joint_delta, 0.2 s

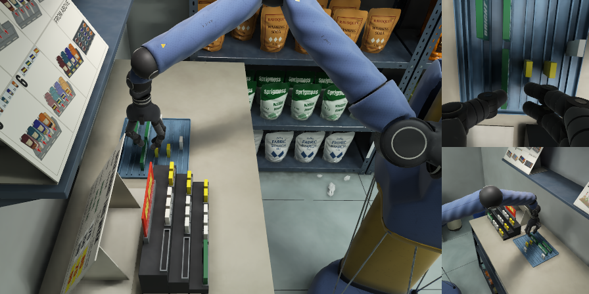R joints 36 131 -78 92 -56 32 -45, 102 -1024 105, 1 1 -100, -34 94 1, 23, tips 0 -23 177, 15 22 178, -15 22 178. Torso joints 633. Base. Camera 947 -506 1037, -69 -20 -70, -32 95 5

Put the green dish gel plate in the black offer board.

R498482490472507495490499t500500500i500500500m500500500 B500500500
